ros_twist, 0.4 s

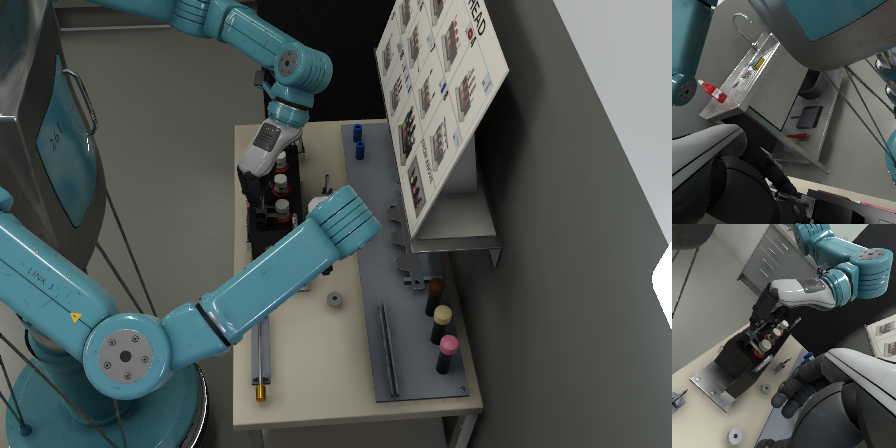R 505 -194 219, 0 0 -100, 1 100 0, 32, tips 15 23 124, 24 70 125, 7 71 125. L 416 -35 174, -1 -9 -100, 62 78 -7, 0, tips 16 -36 125, 16 -57 126, 6 -45 64. Base. Camera 447 -846 1075, 7 64 -77, 100 -9 2

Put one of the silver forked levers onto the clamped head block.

right_twist: {linear: {x: 0.000, y: 0.000, z: 0.000}, angular: {x: 0.00, y: 0.00, z: 0.00}}
right_gripper: {position: 0.032}
right_thumb: {thumb_x: 0.000, thumb_y: 0.000, thumb_z: 0.000}
right_index: {index_x: 0.000, index_y: 0.000, index_z: 0.000}
right_middle: {middle_x: 0.000, middle_y: 0.000, middle_z: 0.000}
left_twist: {linear: {x: 0.000, y: 0.000, z: 0.000}, angular: {x: 0.00, y: 0.00, z: 0.00}}
left_gripper: {position: 0.009}
left_thumb: {thumb_x: -0.001, thumb_y: 0.018, thumb_z: 0.001}
left_index: {index_x: -0.003, index_y: -0.017, index_z: 0.001}
left_middle: {middle_x: 0.000, middle_y: 0.005, middle_z: 0.010}
cmd_vel: {linear: {x: 0.000, y: 0.000}, angular: {z: 0.000}}
